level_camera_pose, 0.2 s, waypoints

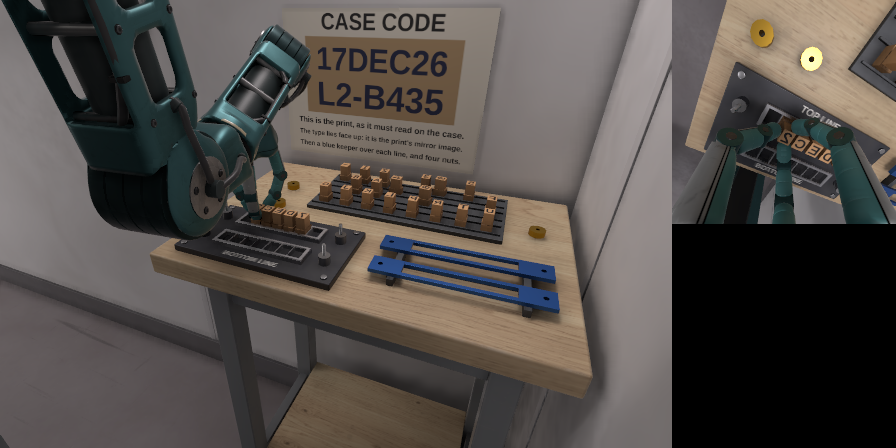R -136 304 598, 1 100 3, 91 1 -40, 18, tips 0 -13 151, 17 10 153, -17 10 154. Base. Camera 354, -1 50 87, 100 1 0
R466576400501600503591501460018t500500500i500500500m500500500 B500500500

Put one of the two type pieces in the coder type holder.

R466572400501600503592501460031t500491501i505503499m495503499
